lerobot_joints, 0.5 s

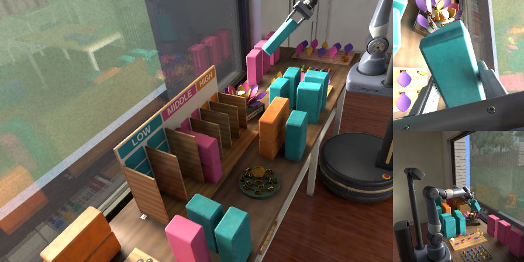R joints -16 5 88 31 46 67, 506 211 453, 54 53 -65, 67 20 71, 54. Torso joints 576. Base. Camera -93 1962 1094, 52 -61 -60, -82 -55 -16
{"j1.pos": -15.6, "j2.pos": 5.5, "j3.pos": 87.6, "j4.pos": 31.0, "j5.pos": 46.0, "j6.pos": 67.0, "grip.pos": 49, "t1.pos": 575.7, "forward.pos": 0.0, "left.pos": 0.0, "turn_left.pos": 0.0}

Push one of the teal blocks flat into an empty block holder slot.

{"j1.pos": -15.8, "j2.pos": 5.3, "j3.pos": 87.9, "j4.pos": 31.1, "j5.pos": 45.5, "j6.pos": 66.8, "grip.pos": 47, "t1.pos": 575.8, "forward.pos": -15.8, "left.pos": 55.3, "turn_left.pos": 0.0}
